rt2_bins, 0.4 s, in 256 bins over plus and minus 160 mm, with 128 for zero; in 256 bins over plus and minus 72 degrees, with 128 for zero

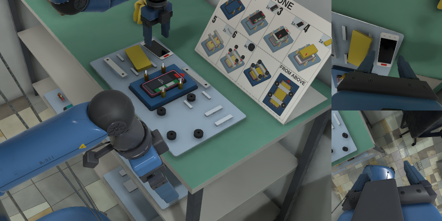R 369 -149 1025, 36 9 -93, 28 -96 2, 94. L 416 513 880, -1 0 -100, 82 58 -1, 63. Base. Camera 324 -647 1723, 8 69 -72, 100 -10 1

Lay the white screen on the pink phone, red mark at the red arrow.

0 128 128 128 128 128 128 0 129 126 99 129 127 127 83 128 128 128
